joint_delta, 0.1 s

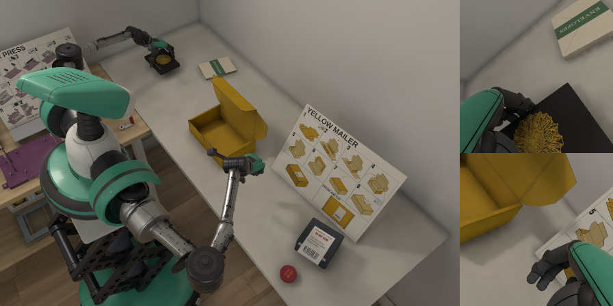R joints 80 84 -73 130 72 -57 29, 453 -239 930, -1 1 -100, 93 38 -1, 32, tips 15 23 124, 24 70 125, 6 70 125, -10 40 66, -21 39 59. L joints 82 75 -85 64 100 -41 -15, 569 580 851, 1 0 -100, -100 -3 -1, 96, tips 15 18 119, 21 -104 125, 4 -103 125, -12 -103 122, -28 -101 104. Torso joints 220. Base. Camera -42 -838 2061, 35 50 -79, 81 -58 -1

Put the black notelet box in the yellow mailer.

R500500500500500500500499t500500500m500500500r500500500l500500500 L536515522519470444520496t500486504i500509503m500503501r500504501l500500500 B500500500
